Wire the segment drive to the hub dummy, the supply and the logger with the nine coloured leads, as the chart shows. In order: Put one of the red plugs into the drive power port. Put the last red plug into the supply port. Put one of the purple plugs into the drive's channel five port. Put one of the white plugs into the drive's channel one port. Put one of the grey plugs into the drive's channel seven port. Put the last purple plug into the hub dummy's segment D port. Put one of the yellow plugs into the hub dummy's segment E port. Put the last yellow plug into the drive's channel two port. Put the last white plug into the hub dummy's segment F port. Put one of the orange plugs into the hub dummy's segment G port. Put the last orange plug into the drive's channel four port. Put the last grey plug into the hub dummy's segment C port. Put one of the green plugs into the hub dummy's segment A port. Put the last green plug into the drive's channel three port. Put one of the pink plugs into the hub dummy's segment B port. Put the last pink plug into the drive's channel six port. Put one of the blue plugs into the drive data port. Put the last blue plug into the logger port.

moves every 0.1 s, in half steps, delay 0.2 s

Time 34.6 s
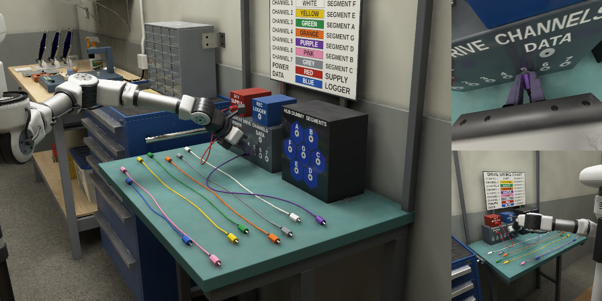C518 R518629632563570533546500411014e393568615

R504500502
R500500500501500498510
R498500499500500500505
hold
hold
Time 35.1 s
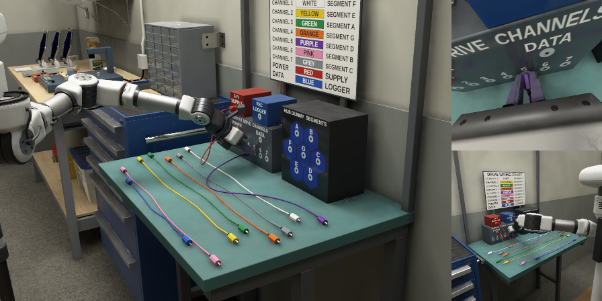C518 R518629632563570533546500411014e393569615

hold
hold
hold
R495500497
R489500495500500500481
hold
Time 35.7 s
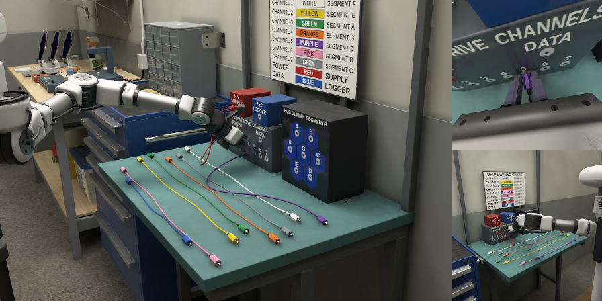C518 R518629632563570533546500411019e393568615

hold
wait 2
R504500502
R509500504
R511500505
R511500505501500498500
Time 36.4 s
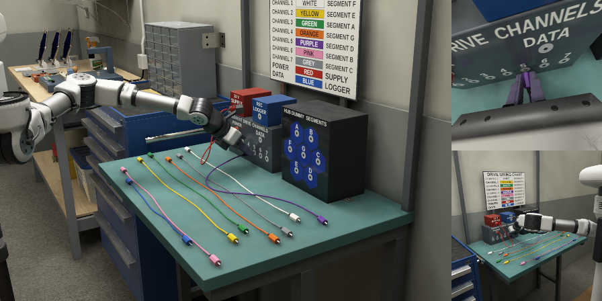C518 R517629632563571533546500411014e392568615

R511500505
hold
hold
R504500502
R498498499
hold
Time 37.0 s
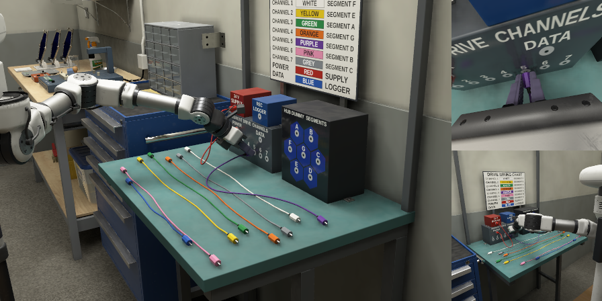C518 R518629632563571533546500411014e393568615

R498498499
hold
hold
hold
R500500500500500500510
R500500500500500500505
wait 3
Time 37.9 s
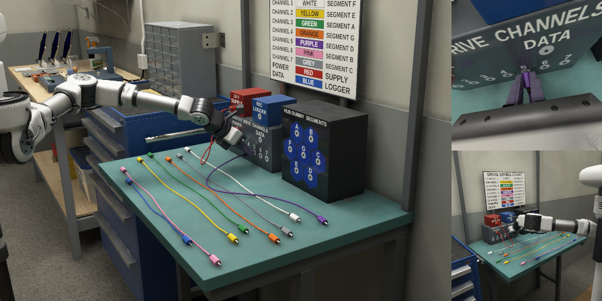C518 R518629632563570533546500411015e392569615

hold
R498500499
R495500497
R491500496
R493500497
hold
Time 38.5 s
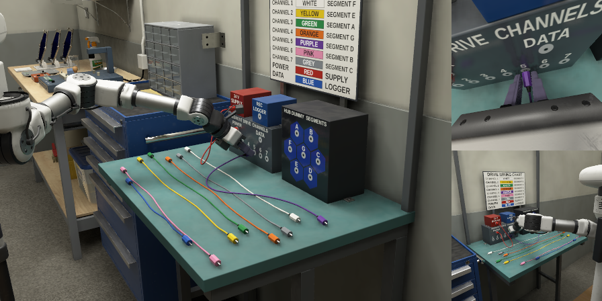C518 R517629631563570533546500411019e391568616

hold
R500500500500500500481
hold
hold
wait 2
R505500503
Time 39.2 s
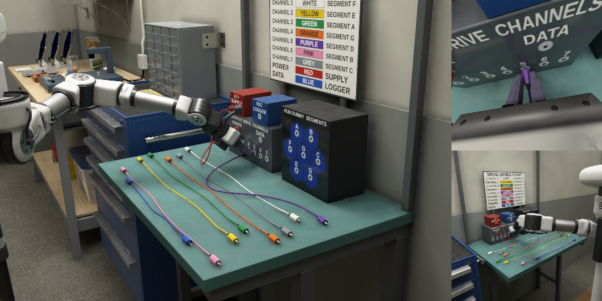C518 R516629631563570533546500411014e391568616

R509500504
R513500506
R514500507
R514500507
hold
hold
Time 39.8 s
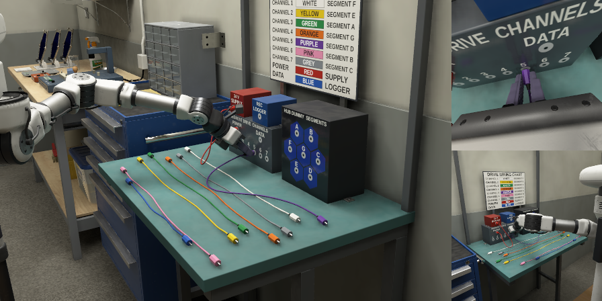C518 R517629632562571533546500411014e392568615

R504500502
R498500499
hold
hold
hold
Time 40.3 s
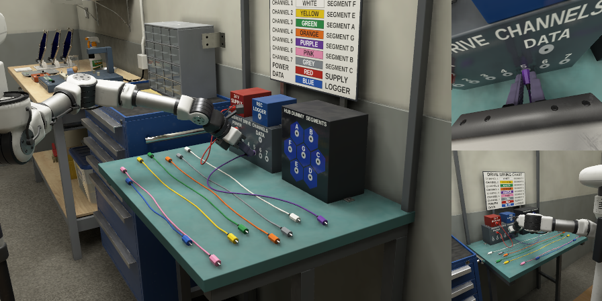C518 R517629632563570533546500411014e392569615

hold
R498500499500500500510
R498500499500500500509
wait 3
R500498500
R489498495
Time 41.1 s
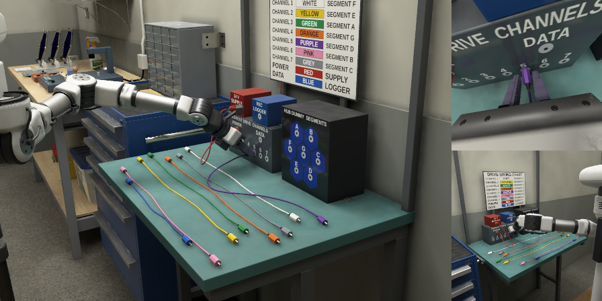C518 R517629632563570533546500411023e392569615

R470494483
R447490472
R424488459499500502500e432472507
R409488454499498502500e422468505
R402484455499494502500
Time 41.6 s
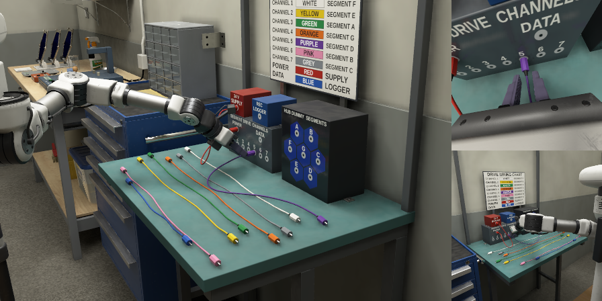C518 R506627626563570533546500411023e382565617

R406478465499486502500
R416466481500474500500
R430464497500466500500
R445464513499462502500e482466491
R454472527499462502500e495470491
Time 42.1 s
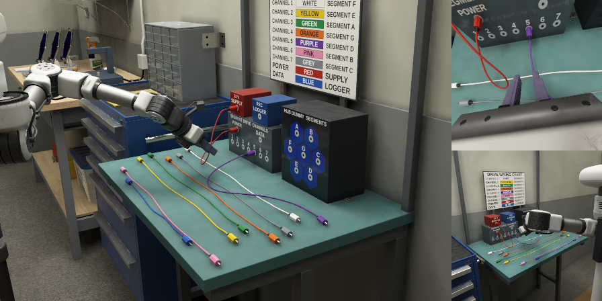C518 R485621619558570541558500418023e367560617

R459476538500462500500e499478493
R465482545500462500500e504484495
R468486549500460500500
R468490551500462500500
R469492556500462500500
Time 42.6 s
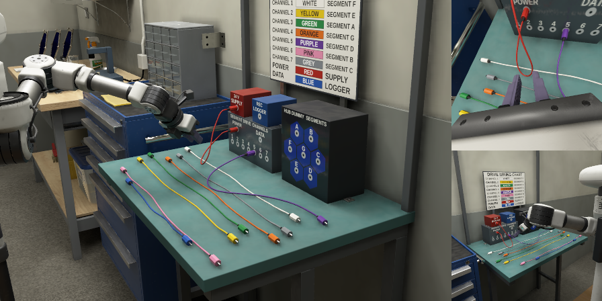C518 R473614629538571560584500446023e365553615

R469492559500462500500
R472494558500462500500
R473496560500462500500
R473498560500462500500
R474500558500462500500
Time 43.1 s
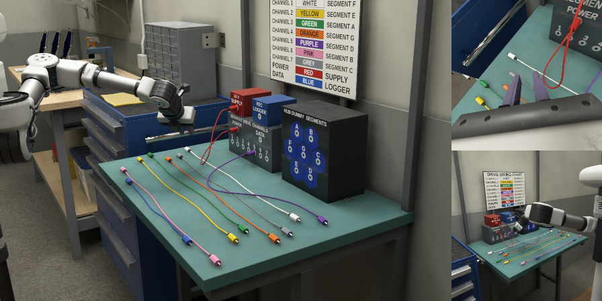C518 R466612643518571568597500475023e367553615

R477502558500462500500
R479504557500462500500
R484510557500462500500
R490518553500462500500
R497528547500464500500
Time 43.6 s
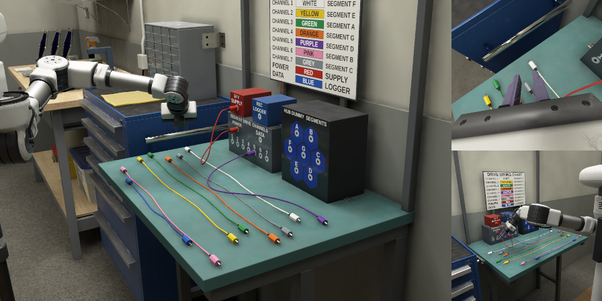C518 R459613660491571570599500513023e375556615

R509540540502466501500
R523554531502468501500
R528558520500474500500
R524550514500480500500
R516532508500488500500
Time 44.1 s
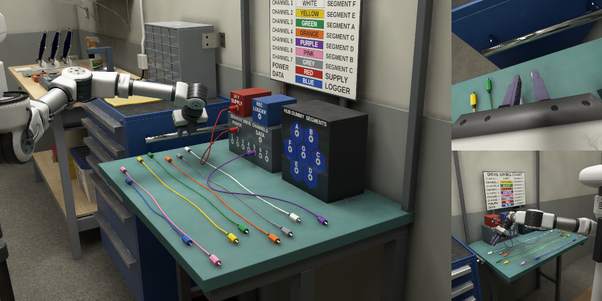C518 R462625670470571564591500542023e393566615

R507514503
hold
R500498500501500498500
hold
hold
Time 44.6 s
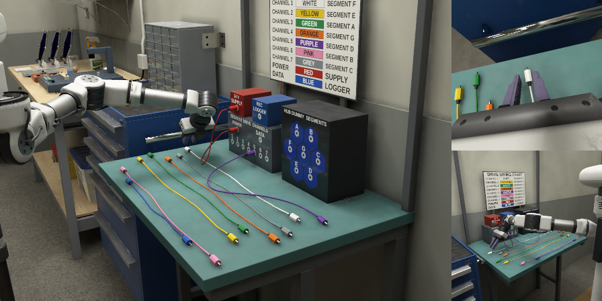C518 R464629671467571562588500547023e397570614

R496510509
R489522517
R488536516
R492540512
R497534505
R499522502
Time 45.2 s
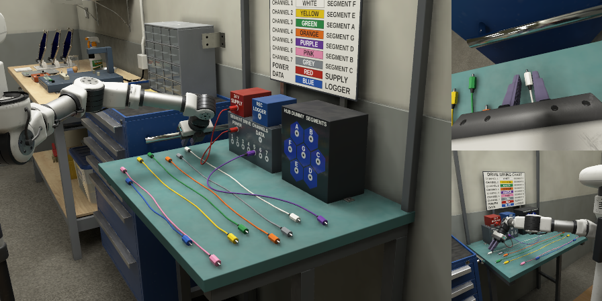C518 R462634673467571562588500547023e397573614

hold
hold
R500504500500500500477
hold
hold
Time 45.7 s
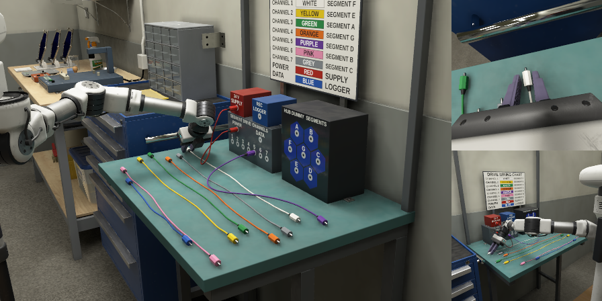C518 R462638674467571562588500547023e397574614

hold
hold
hold
R496492498500508500500
R491478496500518500500
R482456491500528500500
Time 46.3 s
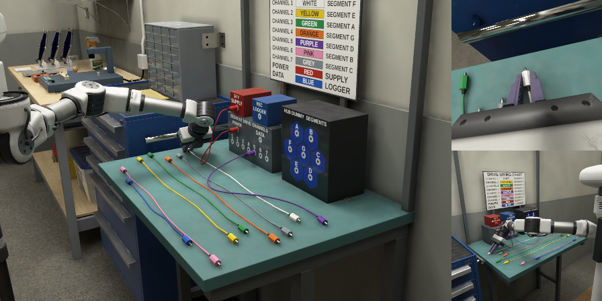C518 R462638674467571562588500547014e397574614

R477444487500534500500
R476440486500538500500
R476442486499538502500
R479448483499538502500
R485454481500540500500
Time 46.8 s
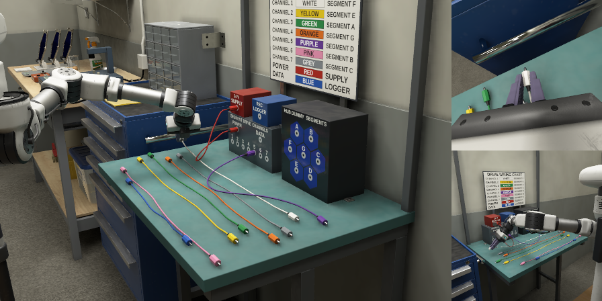C518 R457625671486570570598500520014e380564617

R488464479500540500500
R492470476500538500500
R501482471500538500500e443478488
R506490470500538500500
R509500467499538502500
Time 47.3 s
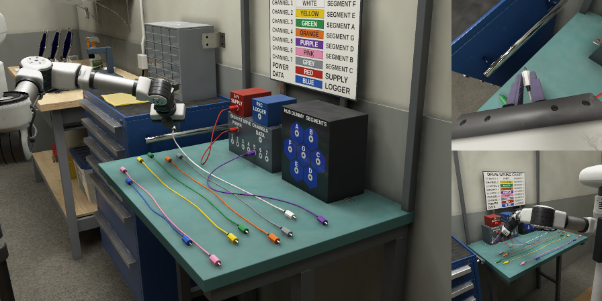C518 R454615665511570570599500484014e361555615

R513508469497540501500
R518512473498540499500
R521512479500538500500
R525514485500538500500
R526516492500538500500
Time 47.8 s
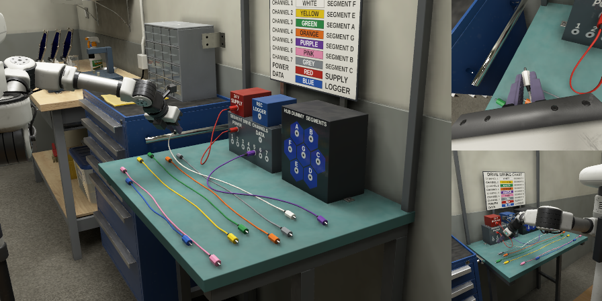C518 R458616656537571560585500448014e348555613

R529518501500540500500
R535518506500540500500e501510503
R543520512500538500500e513510506
R554520517500536500500e528518511
R572518530498530499500e556526518
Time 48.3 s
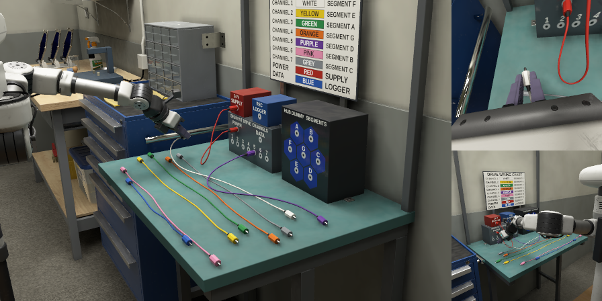C518 R467621657555571543561501421014e348558614

R586518537500522500500e577532520
R591520528501512498500e585532517
R583522511
R561520494
R537520483
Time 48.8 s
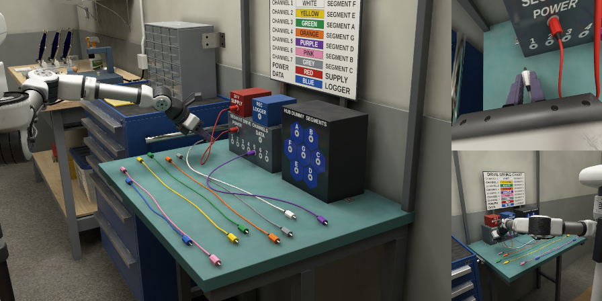C518 R488626663563571533547499412014e367566618

R518512486
hold
R501500498
hold
hold
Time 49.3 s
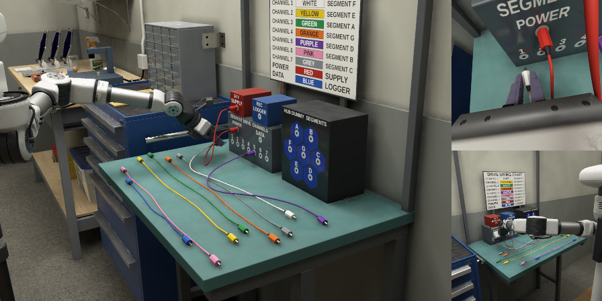C518 R493629661563571533547500412014e371568618

R502500501
R511500505
R520502510501502498500
R522502510
R518500509
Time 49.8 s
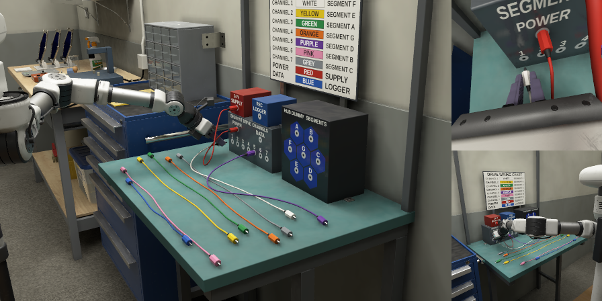C518 R495629662563571533547500412014e372568618

R516498508
R514498509
R514500509
R514500507
R516500508
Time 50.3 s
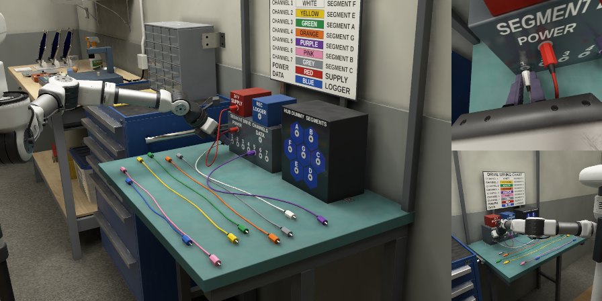C518 R499629664563570533546500411014e378570618

R517500511
R515500510
R511500505
hold
hold
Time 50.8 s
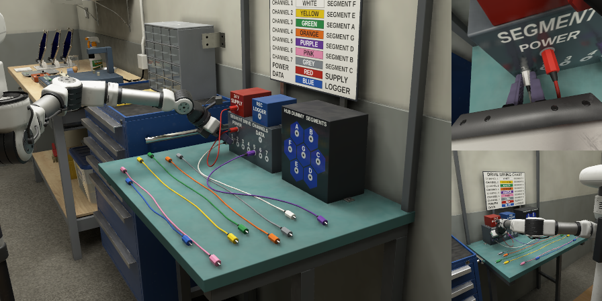C518 R501629665562571532546500411014e380571618

R509500504
R504500502
R498500499
hold
R498498499
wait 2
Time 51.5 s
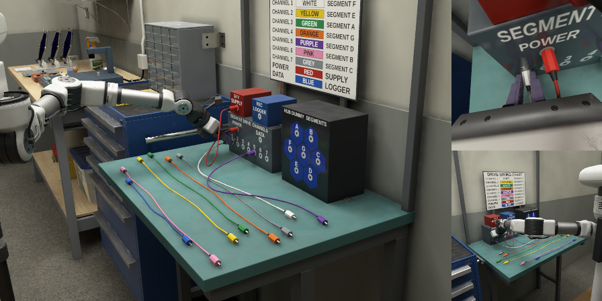C518 R501629665563570533546500411014e379570618

R498498499500500500510
R498498499500500500509
hold
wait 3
R498502499
R484498492
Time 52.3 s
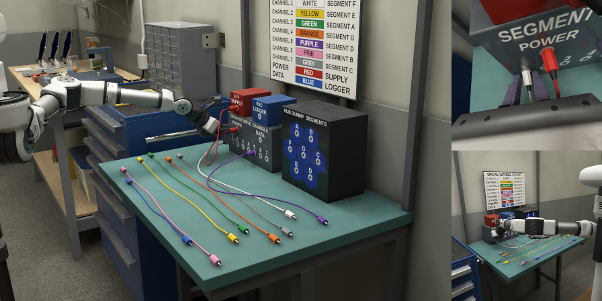C518 R500629665563570533546500411023e379570618

R465494481
R440490469499500502500
R419488456
R407486453499496502500
R407486453499490502500
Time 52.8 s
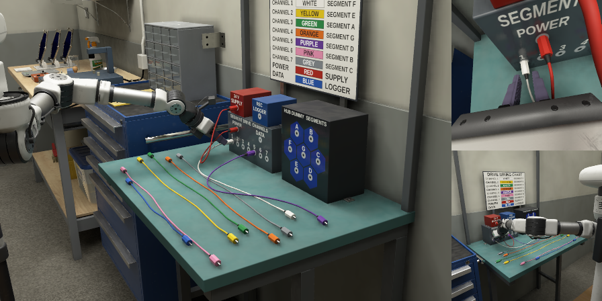C518 R491628660563570533547500411023e366566618

R425486462499480502500
R445482471500470500500
R462480482500466500500
R469480490500464500500e498480495
R477480493500462500500
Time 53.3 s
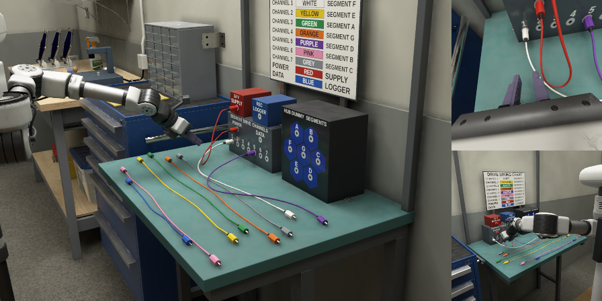C518 R472624650558571541558500419023e352560615

R481482493500462500500
R483482494500462500500
R482482496500464500500
R481484498500464500500
R483486498500462500500
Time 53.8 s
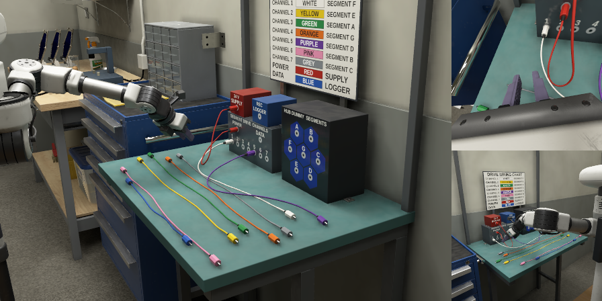C518 R466618648541570558582500443023e354556614

R484488501500462500500e536482500
R485490504499464502500
R482494509499464502500
R485498513500462500500
R488504516500462500500
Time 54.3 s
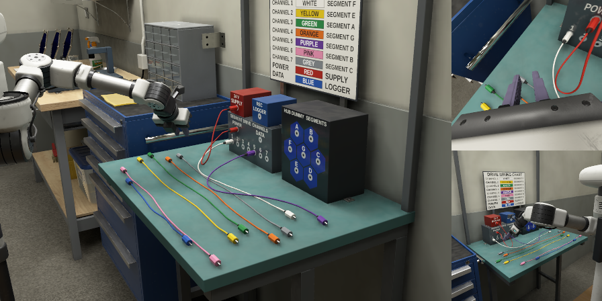C518 R461615648517571569597500476023e364552614

R490512515500464500500
R493520514500464500500
R497528512500462500500
R501534507500462500500
R502536505500464500500
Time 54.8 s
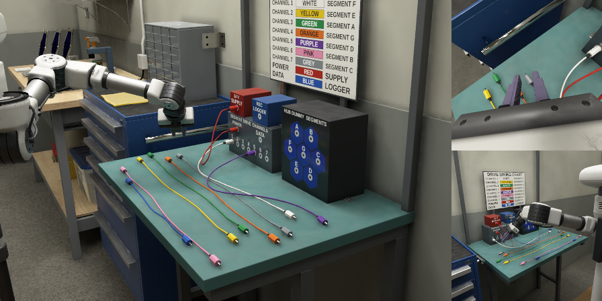C518 R458618652492571570599500511023e376556615

R503538504500466500500
R504534502500470500500
R504528502500476500500
R504520502500482500500
R502512501500490500500
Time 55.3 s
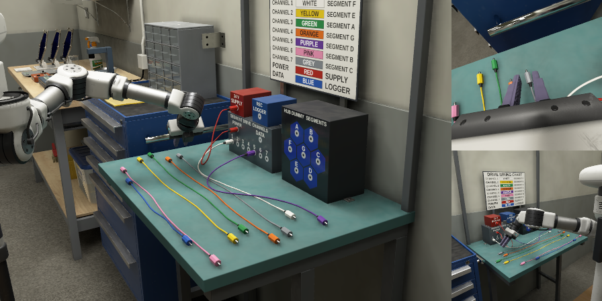C518 R459626653473571565592500538023e387562616

R500504500500496500500
hold
hold
R494512508
R486524515
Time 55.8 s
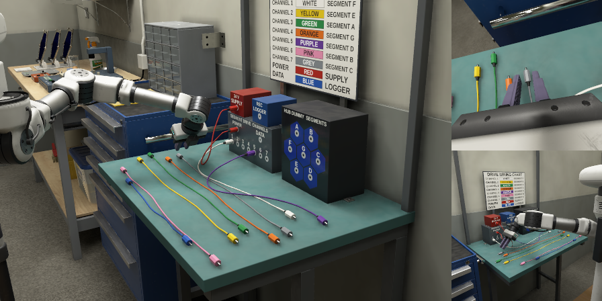C518 R459629654467571562588500547023e391565615

R486534515
R492536512
R495532506
R497522501
R500510500
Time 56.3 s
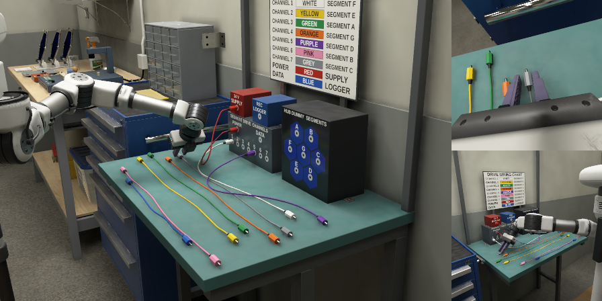C518 R456637657467571562588500547023e389569616

hold
hold
R502504501500500500477
hold
hold
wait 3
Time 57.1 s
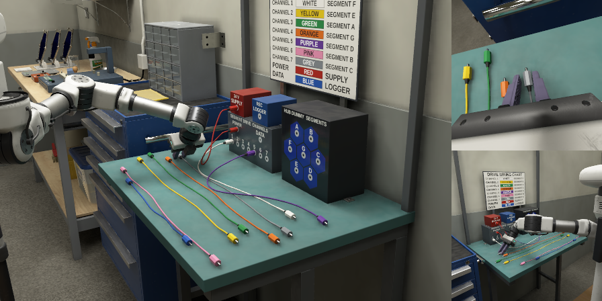C518 R456638657466570563588500547023e390570616

R502504501
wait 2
R495484497498506499500
R489460490498514499500
R484434479501522498500
R486426464500530500500
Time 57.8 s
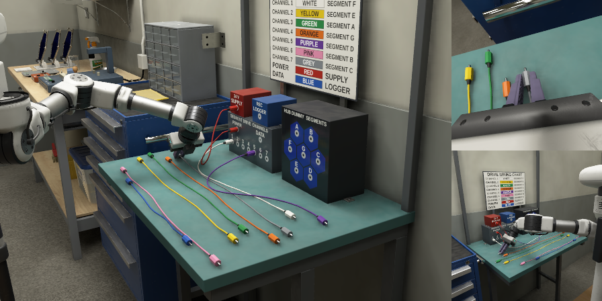C518 R455636656468571563590500544014e388569616

R498438448500536500500
R512460435499538502500
R519476425501538503500
R525484421500538500500
R528488420500538500500
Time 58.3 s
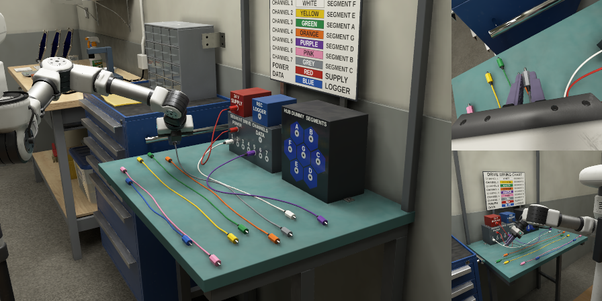C518 R456620641491571570599500512014e375555615

R528490418500538500500
R531494417499540502500
R532496420500540500500
R535498424500538500500
R536500426498538499500e505526507
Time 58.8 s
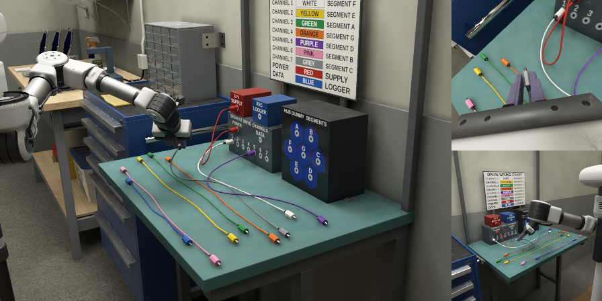C518 R463618622514571569598500479014e374552614

R541500433498538499500e506534510
R542504440500538500500e510524507
R547506449500540500500e513512502
R551510458500540500500e513510500
R560514473500538500500
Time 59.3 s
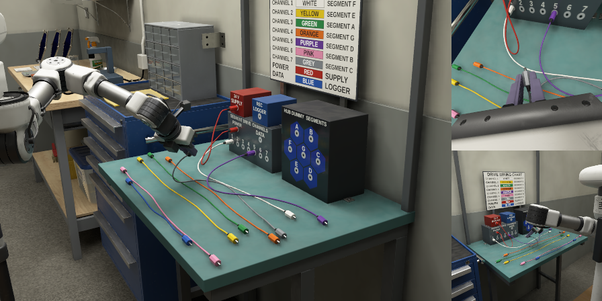C518 R473618604538571560585500447014e376556615

R568518488500538500500
R580524505500540500500
R588530520498538499500
R596528531498532499500e533526500
R599526539500526500500e546520496
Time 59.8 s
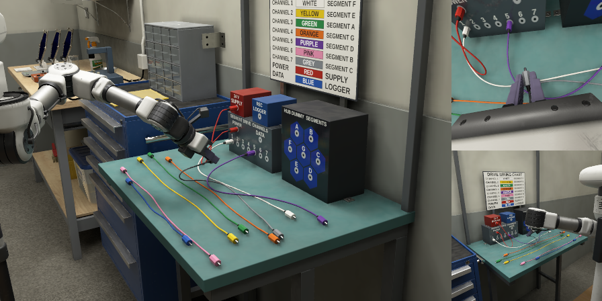C518 R494624600557571541558500419014e382562616

R594518541501516498500e552522494
R580514541e553524492
R563510535e545514490
R545506526500500500500e533508492
R523502516
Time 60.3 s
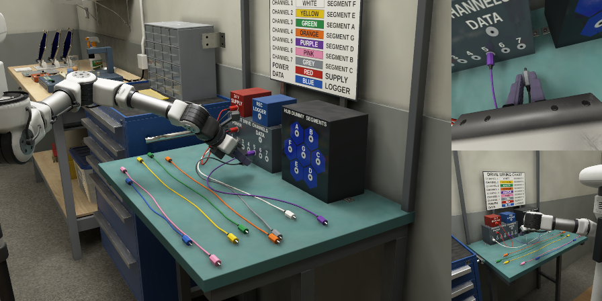C518 R515629609562571533547500412014e392567615

hold
hold
hold
R511498505
R520496510501498498500
R522498510
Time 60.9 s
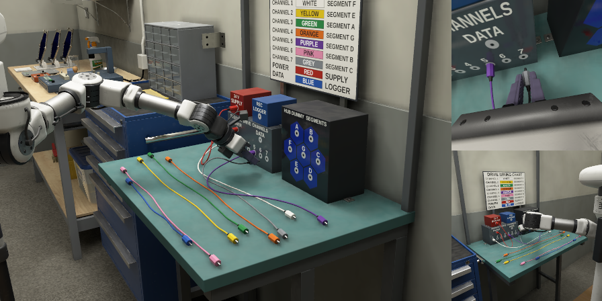C518 R519629612562571533547500412014e398568614

R518500509
R515498510
R514498509
R513500506
R511500505500500500500
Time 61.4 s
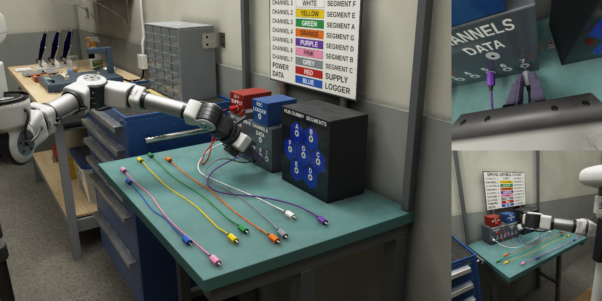C518 R524629615562570534548500412014e401569612

hold
hold
hold
R509500504
R513500506
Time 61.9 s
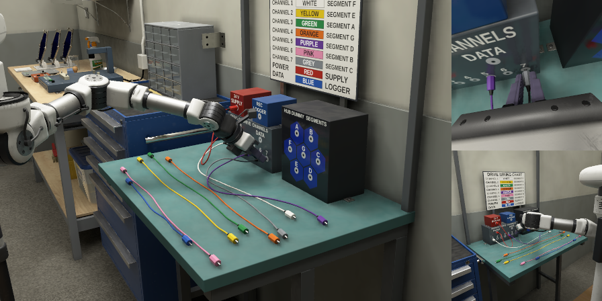C518 R525629615562571534548500412014e402569612

R514500507
R515500510
hold
hold
hold
